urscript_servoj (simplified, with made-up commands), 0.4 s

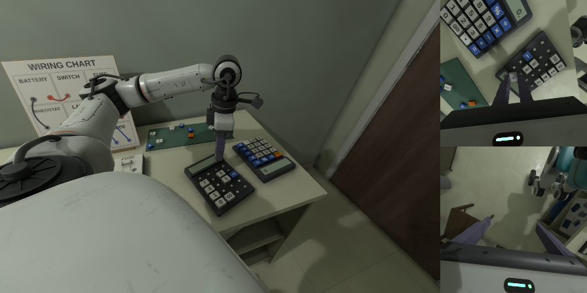R joints 12 128 16 99 -46 108 -162, 300 -410 325, 0 0 -100, 0 100 0, 128. L joints 81 71 -70 114 -88 106 3, 382 360 74, -6 6 -100, -63 -78 -1, 20. Torso joints 257. Base. Head 49 40. Camera 126 64 436, 51 57 -64, 75 -66 0
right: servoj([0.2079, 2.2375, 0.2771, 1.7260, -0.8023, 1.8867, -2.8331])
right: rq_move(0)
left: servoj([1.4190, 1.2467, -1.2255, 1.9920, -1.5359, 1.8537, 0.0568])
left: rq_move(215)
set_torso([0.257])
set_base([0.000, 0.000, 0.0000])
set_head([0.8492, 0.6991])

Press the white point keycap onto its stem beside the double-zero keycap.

left: servoj([1.3979, 1.0804, -1.2275, 2.1177, -1.4766, 1.8324, 0.8166])
left: rq_move(254)
set_base([0.000, 0.000, -0.0003])
